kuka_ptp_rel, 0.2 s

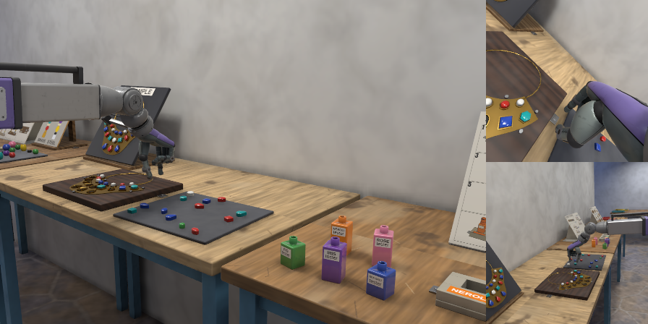R joints 4 87 165 2 -50 -3, 805 -34 75, 0 1 -100, 100 -4 0, 12, tips 15 26 122, 15 69 123, 6 36 86, -8 31 79, -18 32 70. Torso joints 589. Base. Camera -114 -868 363, 84 51 -21, 52 -86 0

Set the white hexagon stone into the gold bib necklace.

PTP_REL {A1 2.57, A2 -0.09, A3 21.6, A4 -0.38, A5 0.12, A6 0.51}
GRIP(12.3)
